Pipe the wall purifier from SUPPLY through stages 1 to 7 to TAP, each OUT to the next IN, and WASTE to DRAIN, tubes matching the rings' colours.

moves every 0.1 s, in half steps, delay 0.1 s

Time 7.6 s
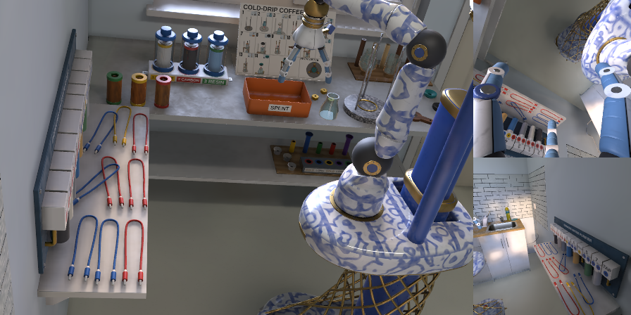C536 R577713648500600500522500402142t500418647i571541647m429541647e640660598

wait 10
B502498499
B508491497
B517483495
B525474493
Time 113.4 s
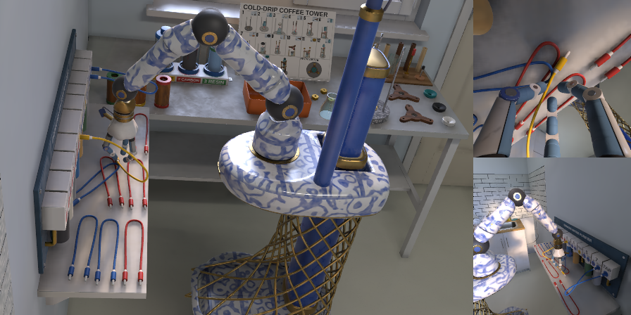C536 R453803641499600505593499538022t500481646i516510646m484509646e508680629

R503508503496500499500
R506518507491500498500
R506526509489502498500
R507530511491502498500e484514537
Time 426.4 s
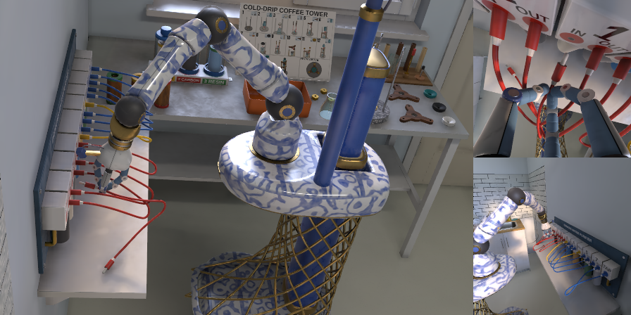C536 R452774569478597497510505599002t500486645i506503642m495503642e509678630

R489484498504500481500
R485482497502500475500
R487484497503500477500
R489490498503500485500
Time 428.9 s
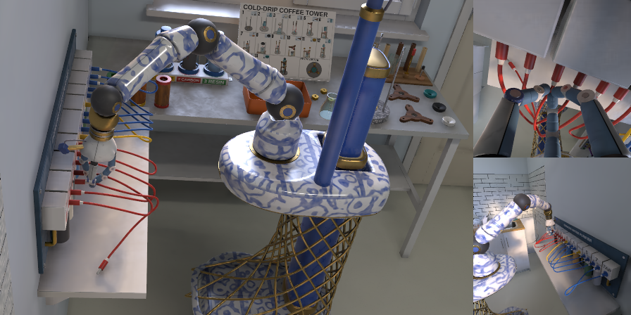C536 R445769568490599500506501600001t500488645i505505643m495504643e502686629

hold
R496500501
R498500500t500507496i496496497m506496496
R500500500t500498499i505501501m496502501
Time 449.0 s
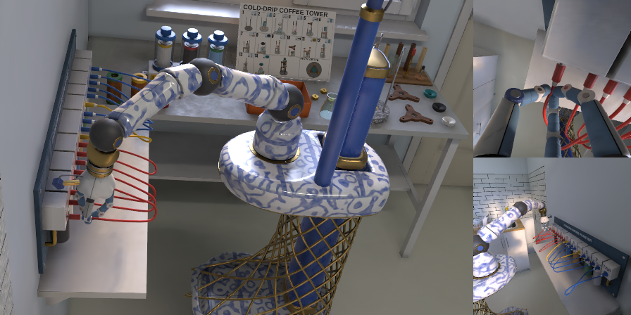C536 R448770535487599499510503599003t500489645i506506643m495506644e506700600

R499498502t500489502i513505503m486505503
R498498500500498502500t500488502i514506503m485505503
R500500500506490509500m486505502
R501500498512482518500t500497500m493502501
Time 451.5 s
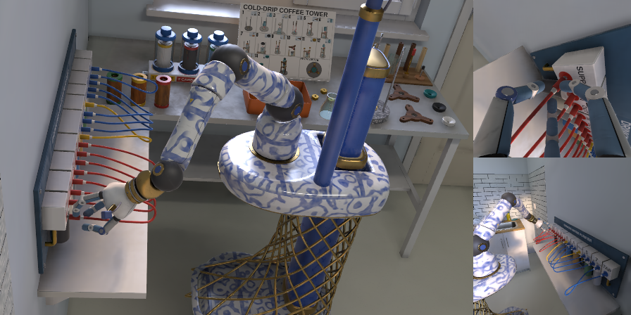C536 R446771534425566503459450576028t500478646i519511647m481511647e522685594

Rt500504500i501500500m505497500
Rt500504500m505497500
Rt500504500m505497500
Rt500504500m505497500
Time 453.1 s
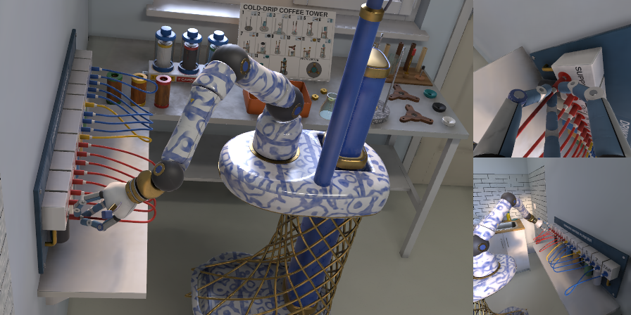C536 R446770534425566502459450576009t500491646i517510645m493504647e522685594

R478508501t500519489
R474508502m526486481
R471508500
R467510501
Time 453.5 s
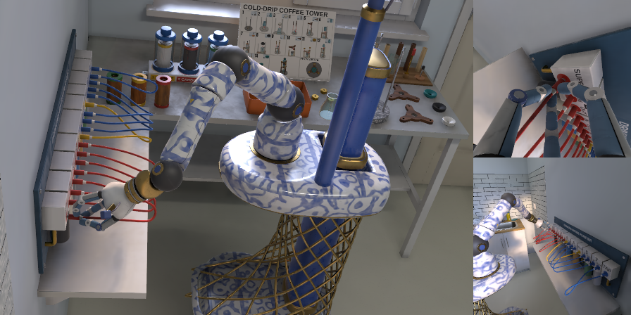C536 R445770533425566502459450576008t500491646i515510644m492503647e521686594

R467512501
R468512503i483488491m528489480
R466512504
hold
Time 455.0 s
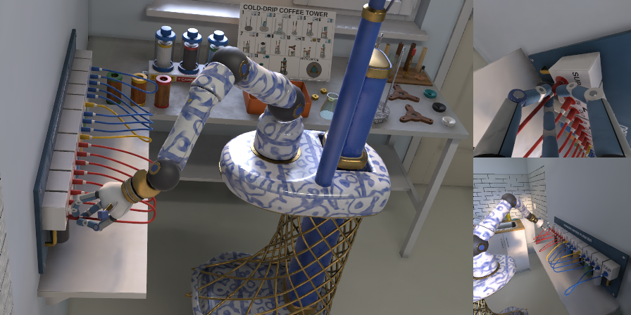C536 R443770533425566502458449575008t500490646i512509641m489499647e521687594

hold
R465508508
hold
hold
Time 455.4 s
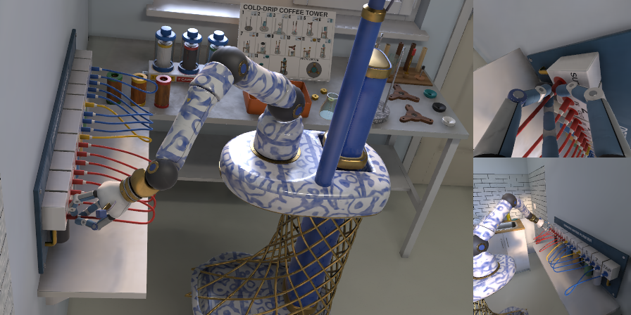C536 R442770533425566502458449575008t500490646i512509641m489499647e520687594

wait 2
R473508508
R481508508
R494508508
R502508508
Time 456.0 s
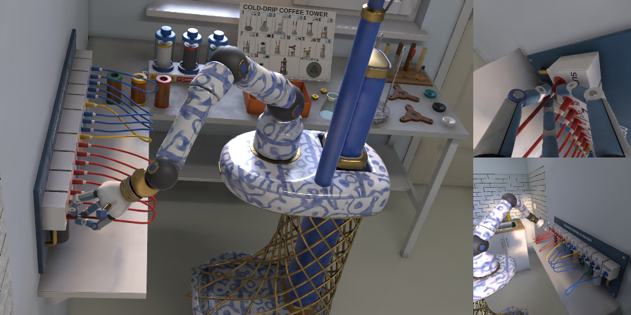C536 R442770533425566502458449575008t500490646i513509641m489499647e521686594

R503508505
R503508505
hold
hold
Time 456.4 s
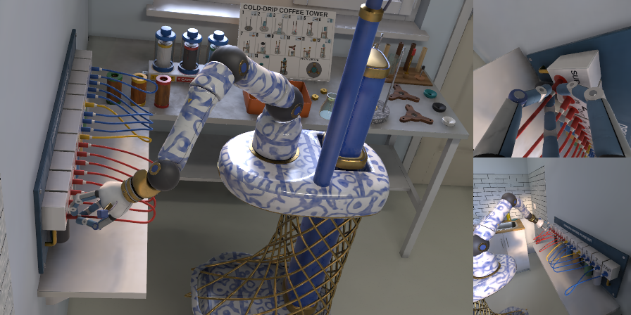C536 R443770534424565502459449576008t500491646i514509643m490500647e521686594

R500500500500500500500 B500500500
hold
R500500502
hold
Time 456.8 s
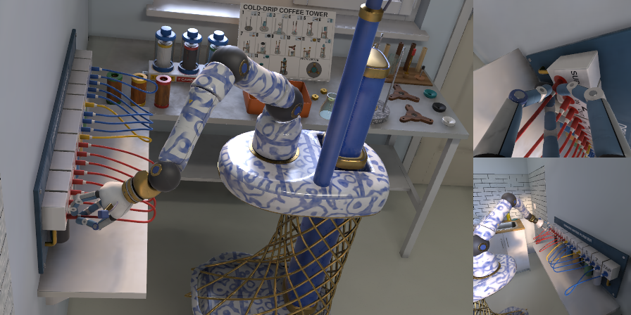C536 R443770533423564502459449576007t500491646i513509643m490501647e522686594

R500500500500500500500
hold
hold
hold
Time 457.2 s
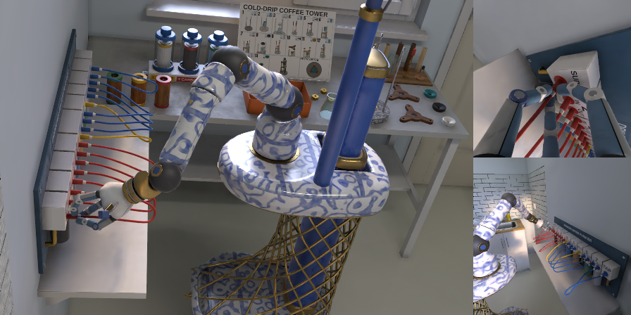C536 R443770533423563502460449576007t500491646i513510643m490501647e522686594

Ri482488490
R502502501501500496500t500515491i484489492m524490483
R505506505501502494500t500504496i492493498m511497492
R505508505501502494500t500493500i500498503m497506498
R505508505t500490500i503500503m493508499
Rt500490501i501500502m493509499
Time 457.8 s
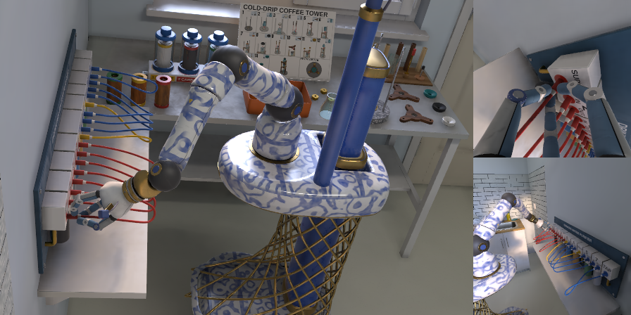C536 R443770534424565502459449576011t500489646i516510645m489502647e522685594

Rt500494501
Rt500499501m498502501
Rt500501500
Ri498498500
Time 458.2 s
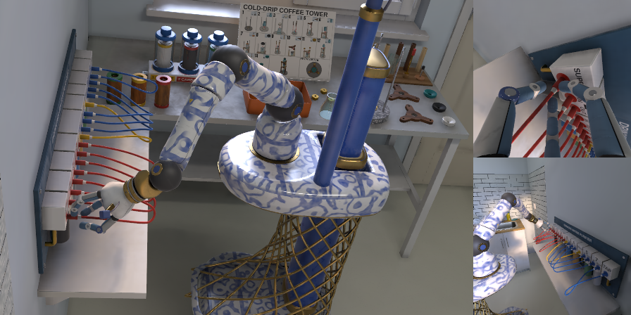C536 R444771534424565503459449576025t500480647i518511647m483511647e522685594

R499502502
R500500502i497498500
R502498501i497498500
R509488502
R517472502i496498499
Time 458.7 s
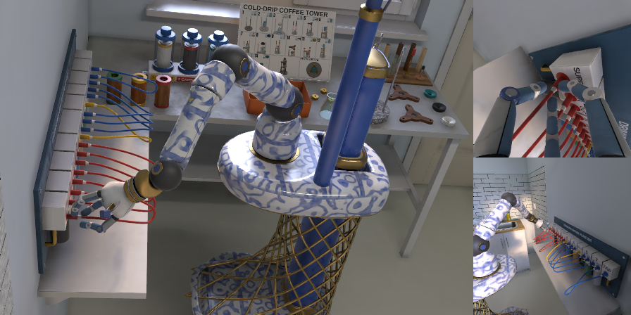C536 R445770534425566503459449576023t500481647i518510648m484510647e522685594

R534458494499500496500i499499499
R553450481498500492500i500500499
R570454467498498490500i501501500
R578462455497498488500i501501500
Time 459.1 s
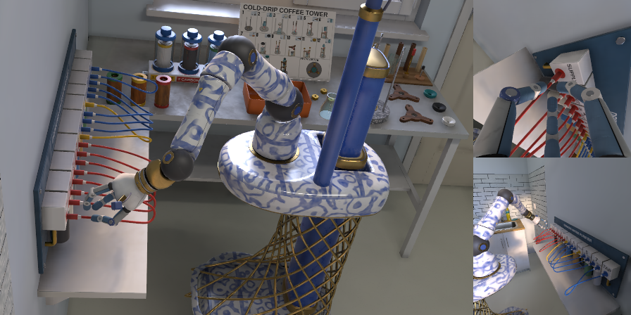C536 R453761532427568502457452576021t500481647i515508647m484510647e526680596

R581468450497498486500t500494500i506504500m495502500
R580468448496498484500t500489500i510506500m491505500
R581468450496496484500t500484500i514508500m486508500
R580468448496496484500t500483500i516509500m484509500
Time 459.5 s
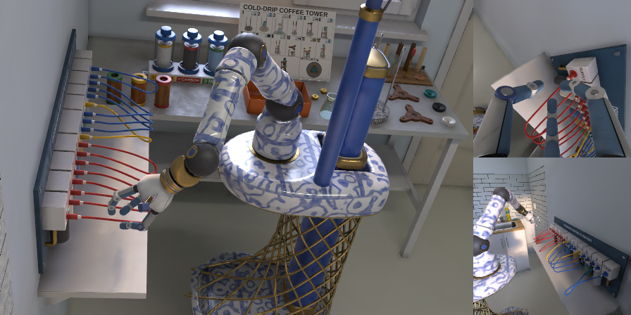C536 R471754521434575498450458576035t500474647i522513647m478513647e531676595

R577470451497496486500t500486500i513508500m487508500e511504487
R570474457497498486500
R554480467497498488500
R538486477498498492500i502501500
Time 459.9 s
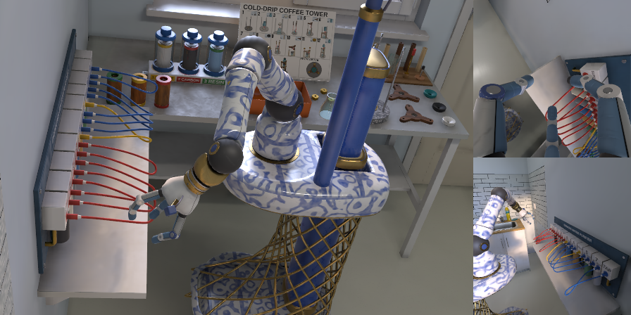C536 R487748511442581495445465576068t500458647i536521647m464521647e535677593

R522492487
hold
hold
hold
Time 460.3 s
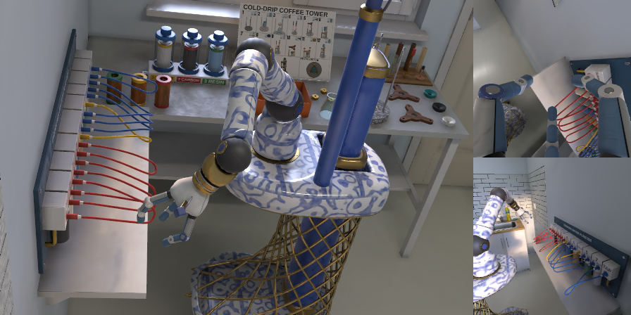C536 R491747509444583494443467576070t500457647i537522647m463522647e536677591

hold
hold
hold
hold
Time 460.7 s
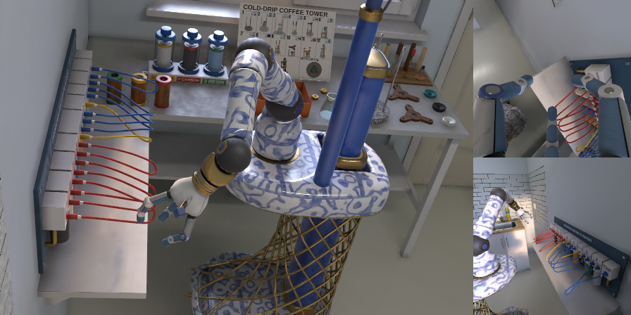C536 R491747509444583494443467576070t500457647i537522647m463522647e536677591

hold
hold
hold
hold
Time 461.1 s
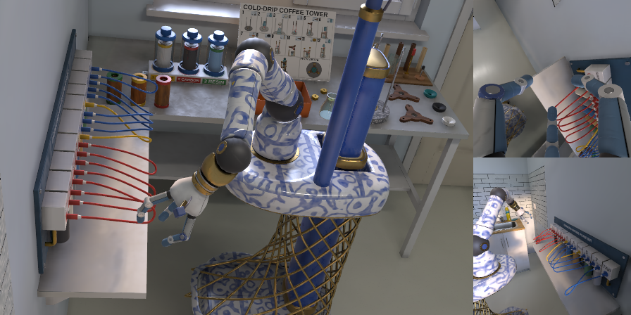C536 R491747509444583494443467576070t500457647i537522647m463522647e536677591

done
